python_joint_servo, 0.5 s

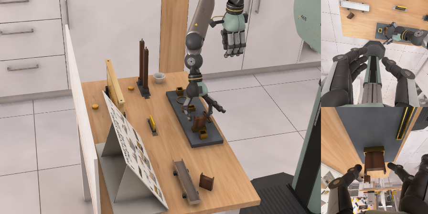R joints 80 36 -116 90 -33 8 -33, 527 -82 91, 2 49 -87, -100 5 1, 62, tips 0 -41 145, 23 102 129, 0 39 147, -23 102 129. L joints 134 11 -114 101 -68 39 -92, 484 21 461, 0 0 -100, 0 -100 0, 34, tips 0 27 145, 23 -25 147, 0 -25 147, -23 -25 147. Torso joints 851. Base. Camera 1205 1333 1266, -27 -76 -59, -95 31 3
right.servo_j([1.391, 0.623, -2.028, 1.572, -0.580, 0.144, -0.579])
right.gripper.move(0.062)
right.move_thumb(0.000, -0.041, 0.145)
right.move_index(0.023, 0.102, 0.129)
right.move_middle(0.000, 0.039, 0.147)
right.move_ring(-0.023, 0.102, 0.129)
left.servo_j([2.337, 0.197, -1.988, 1.756, -1.185, 0.689, -1.606])
left.gripper.move(0.034)
left.move_thumb(0.000, 0.027, 0.145)
left.move_index(0.023, -0.025, 0.147)
left.move_middle(0.000, -0.025, 0.147)
left.move_ring(-0.023, -0.025, 0.147)
torso.move(0.851)
base.move(0.000, 0.000, 0.000)

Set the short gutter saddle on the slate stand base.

right.servo_j([1.459, 0.683, -2.038, 1.643, -0.609, 0.163, -0.563])
right.gripper.move(0.091)
right.move_thumb(0.000, -0.056, 0.145)
right.move_index(0.023, 0.103, 0.129)
right.move_middle(0.000, 0.054, 0.147)
left.servo_j([2.337, 0.197, -1.989, 1.755, -1.185, 0.689, -1.608])
